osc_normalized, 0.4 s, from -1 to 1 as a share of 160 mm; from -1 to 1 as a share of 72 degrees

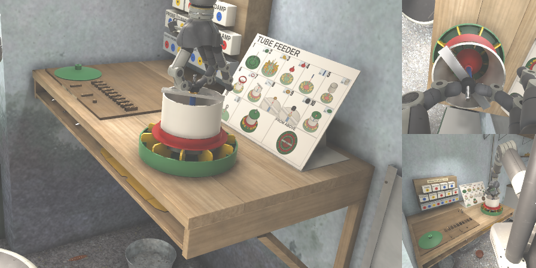R 701 1 1032, 0 0 -100, 69 72 0, 22, tips 0 -25 157, 30 99 174, 0 20 160, -30 101 174. Camera 703 -1223 1433, 2 92 -40, 100 2 10

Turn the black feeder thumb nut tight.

[0.006, -0.012, -0.004, -0.001, 0.001, -0.680, 0.91, 0.000, 0.000, 0.000, 0.000, -0.012, 0.006, 0.000, 0.000, 0.000, 0.000, -0.011, 0.003]
